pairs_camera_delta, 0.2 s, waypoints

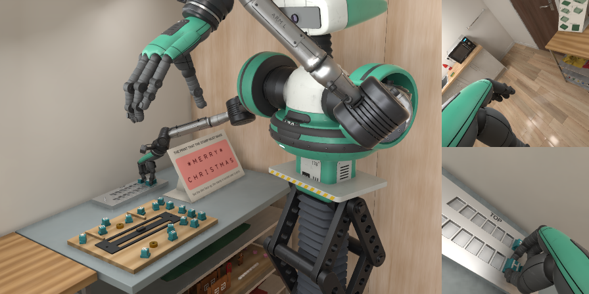R -297 139 1933, 6 96 27, -80 -12 59, 5, tips 16 33 124, 16 60 125, 7 45 62, -10 43 56, -22 41 51. L -82 -63 735, 3 95 30, 84 -19 51, 96, tips 15 12 123, 21 -106 124, 4 -106 125, -13 -107 122, -28 -104 102. Base. Camera 728, -3 -96 -29

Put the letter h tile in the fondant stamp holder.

R: position x=+0 y=+0 z=+0 rotation rx=-0.2 ry=+0.7 rz=+0.4 grip=-5 thumb thumb_x=+1 thumb_y=+14 thumb_z=-4 index index_x=+2 index_y=-13 index_z=-5 ring ring_x=+1 ring_y=-1 ring_z=+1 little little_x=+0 little_y=+0 little_z=+0 | L: position x=+0 y=+0 z=+0 rotation rx=-0.2 ry=+0.0 rz=+0.0 | base forward=+0 left=+0 turn_left=+0.0
